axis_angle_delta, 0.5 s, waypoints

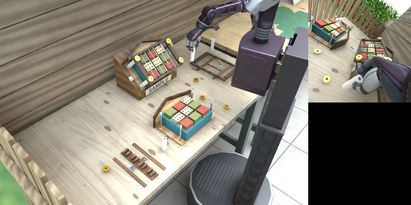R 408 -181 183, 0 0 -100, 45 89 0, 13, tips 12 24 104, 20 49 106, 5 50 105, -8 35 47, -18 35 43. Base. Camera -114 1147 1076, 37 -64 -67, -87 -50 0

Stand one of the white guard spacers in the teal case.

position: -7.1 13.9 3.3; rotation: 0.01 0.01 1.00 35.4; gripper: 0.0; thumb: 0.1 1.2 -0.4; index: -0.1 -0.7 -0.3; middle: 0.0 -0.5 -0.2; ring: 0.0 -0.1 0.1; little: 0.0 0.0 0.0
base: 0.0 0.0 0.0
